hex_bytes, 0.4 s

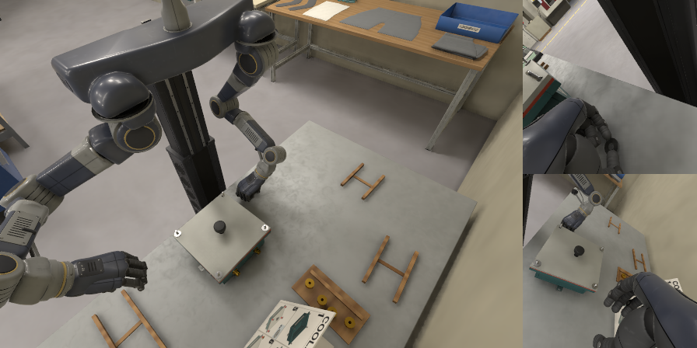R -335 595 209, 0 100 0, 85 1 53, 40, tips 15 19 124, 21 74 126, 4 74 125, -13 75 122, -28 76 109. L -99 916 660, 0 100 0, 93 0 38, 8, tips 17 -29 107, 18 -60 108, 6 -44 75, -10 -40 66, -21 -39 60. Base. Camera 916, -4 76 65, 100 5 0

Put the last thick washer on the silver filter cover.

80080080080080080095E800800800800800800800800800800800800800800800800800800800800800FC08037E37F28088207F48018007C08018007D180B7FA7CB800800800
